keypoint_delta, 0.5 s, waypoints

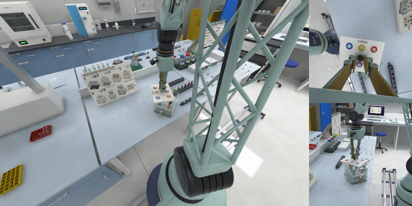R 54 478 580, -1 100 -1, -18 0 98, 25. Base. Head -33 48. Camera 727, 0 74 67, 100 0 0

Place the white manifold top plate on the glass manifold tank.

R549500527487500527519500476 B500500500
